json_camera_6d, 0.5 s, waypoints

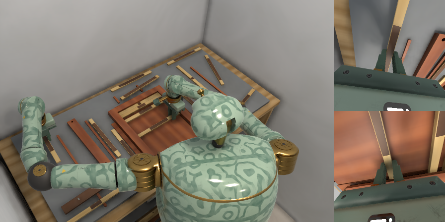R 25 23 1434, -4 66 75, -63 -60 49, 17. L -509 120 1262, -6 65 76, 80 -42 42, 17. Base. Camera 1137, 5 -65 -76
{"right": {"position": [0.025, 0.023, 1.434], "rotation": [-0.779, 0.452, -0.435, -0.626, -0.603, 0.494], "gripper": 0.017}, "left": {"position": [-0.509, 0.120, 1.262], "rotation": [-0.595, -0.635, 0.493, 0.802, -0.425, 0.420], "gripper": 0.017}, "base": [0.000, 0.000, 0.000]}

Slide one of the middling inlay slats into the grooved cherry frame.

{"right": {"position": [-0.028, -0.025, 1.475], "rotation": [-0.776, 0.455, -0.436, -0.629, -0.607, 0.485], "gripper": 0.012}, "left": {"position": [-0.414, 0.109, 1.259], "rotation": [-0.298, -0.737, 0.606, 0.953, -0.198, 0.228], "gripper": 0.012}, "base": [0.000, 0.000, 0.000]}
